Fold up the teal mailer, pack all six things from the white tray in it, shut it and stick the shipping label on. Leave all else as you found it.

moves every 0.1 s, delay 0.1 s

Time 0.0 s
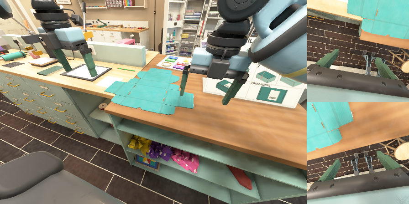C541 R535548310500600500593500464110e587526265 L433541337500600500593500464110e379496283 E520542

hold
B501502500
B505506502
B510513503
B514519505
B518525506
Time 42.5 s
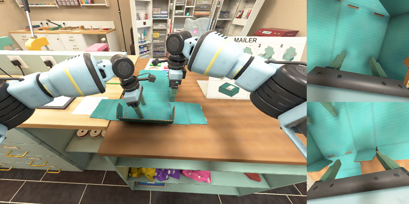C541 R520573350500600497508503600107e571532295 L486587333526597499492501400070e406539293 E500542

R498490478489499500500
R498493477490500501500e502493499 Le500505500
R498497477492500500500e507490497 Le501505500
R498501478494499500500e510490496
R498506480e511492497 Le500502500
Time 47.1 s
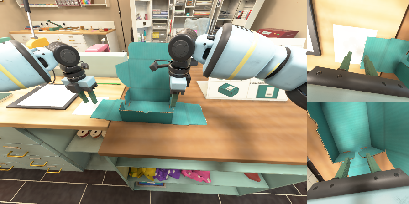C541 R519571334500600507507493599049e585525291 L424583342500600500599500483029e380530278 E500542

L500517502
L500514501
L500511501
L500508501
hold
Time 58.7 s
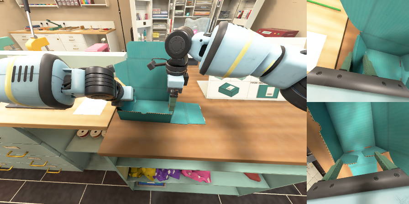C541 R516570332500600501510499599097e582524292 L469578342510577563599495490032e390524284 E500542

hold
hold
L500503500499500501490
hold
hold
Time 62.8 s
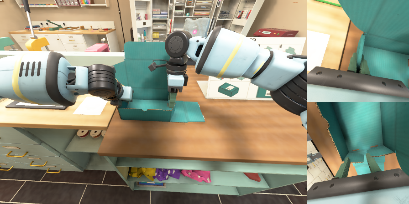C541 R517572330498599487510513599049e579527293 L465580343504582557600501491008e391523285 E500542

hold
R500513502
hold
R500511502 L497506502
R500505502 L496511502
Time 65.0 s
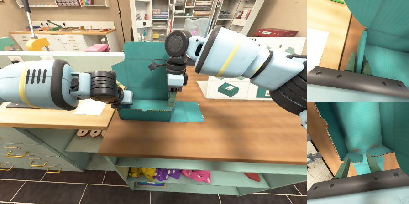C541 R516571331499599487510513599050e579527294 L465585343504582557600502491023e391526285 E500542

hold
L497515505e503502502
L497513505e501502501
hold
hold
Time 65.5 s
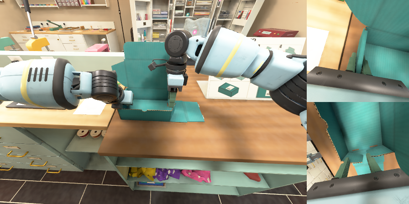C541 R516572331499599487510513599049e579527294 L465585343503583556600502491013e392525285 E500542

hold
R501490502500503500460 L497512505
R502479501501507499460e502484496 L497511504502498501500
R506482499503518499460
R509493497504530499470
R513500497505537499500 L498511504502500500500
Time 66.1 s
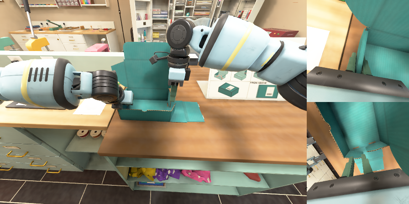C541 R518565330498599490523510597016e581523292 L465585343502583556600502493013e392525285 E500542

R513501497506538499500
R513502496506539498500e520491490
R514503496506539498500e518490490
R513506496505539499500e515494492
R511511497505539500500e514498493
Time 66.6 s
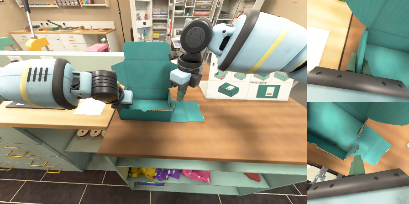C541 R525565327498600503581499559000e592520287 L465585343503583556600502492013e392525285 E500542

R508521497504539502500e512503495
R505529499503537504500
R501534501501526506500
R496533503500514509500
R485521509498506512500
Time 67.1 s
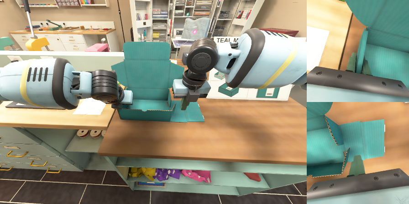C541 R529577325498599510600502498000e598523285 L465585343503583556600502492013e392525285 E500542

R474508514495501513500
R468502514494498512500e484509510
R467501509494498511500
R469500503496499510500
R471501497499500509500
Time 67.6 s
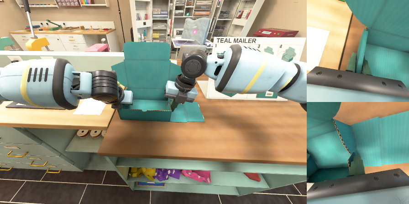C541 R516582330477597503597523493000e594530289 L465585343503583556600502492013e392525285 E500542

R476501492501500508500
R483501490501500506500
R490501491500500503500
R494501494
hold
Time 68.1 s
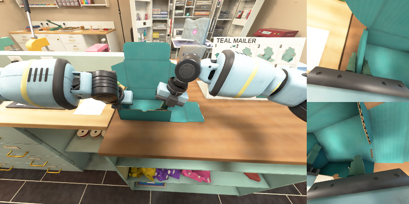C541 R505582326466594503594534494000e592533290 L465585343503583556600502492013e392525285 E500542

R499499502
R501490509
R505478516500500499500e494485501
R516465519499500495500
R529460517499500490500
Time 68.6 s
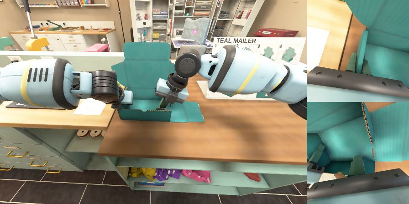C541 R505578328467594503594534493000e591531290 L465585343503583556600502492013e392525285 E500542

R546472513499500486500
R560490509499500483500e516484489
R568503507499500483500e523492487
R568509506499499485500e526498486
R564519505499496490500e530507485
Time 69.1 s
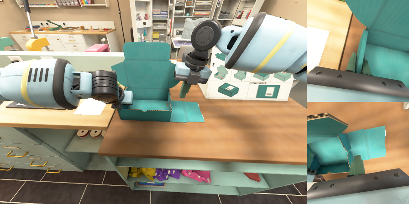C541 R531566334490600501599510493000e596521286 L465585343503583556600502492013e392525285 E500542

R557525504500495495500e531510484
R546525503500495498500e527512485
R534520503499496499500
R518512503
R505504502500499499500
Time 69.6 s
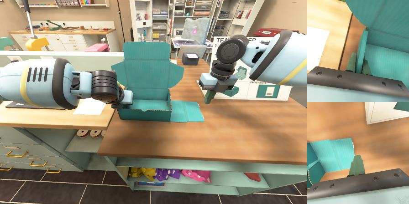C541 R559576334500600500600500501000e610526278 L465585343503583556600502492013e392525285 E500542

hold
R499501501500500500500
R500502502
R498508502
R496514501
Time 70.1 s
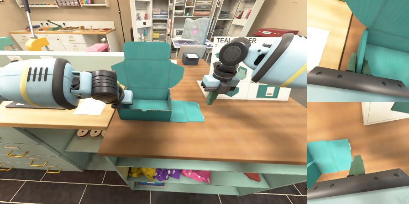C541 R560577335500600500600500502000e611526277 L465585343503583556600502492013e392525285 E500542

R496518501
R498519501
R500518501
R500515501
R500512501
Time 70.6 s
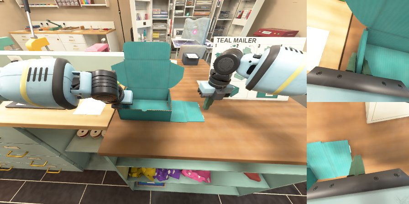C541 R559586334500600500600500502000e611530278 L465585343503583556600502492013e392525285 E500542

R499510501
R500506502
hold
hold
R495503502
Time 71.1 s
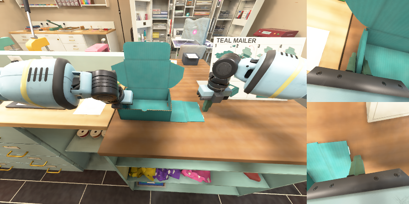C541 R559588334500600500600500502000e611532278 L465585343503583556600502492013e392525285 E500542

R490502501
R489501501
R492501502
R496501502501500500500
R497500502504500500500
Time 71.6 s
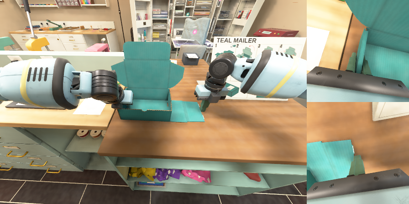C541 R556588334500600500600500502000e610532280 L465585343503583556600502492013e392525285 E500542

R497498502514500500500e513495489
R497496502523501503500
R496494501522505514500
R494493500516508527500
R493493500508506534500e534519463
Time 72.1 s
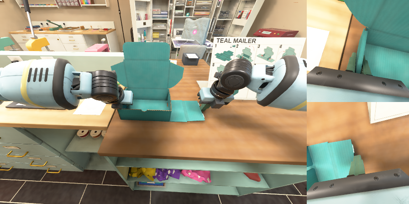C541 R556587335489595529599512497000e618532272 L465585343503583556600502492013e392525285 E500542

R493492500503503536500e527517466
R492490501502501534500
R492488501502500531500
R491486501501500527500
R491485502501500522500
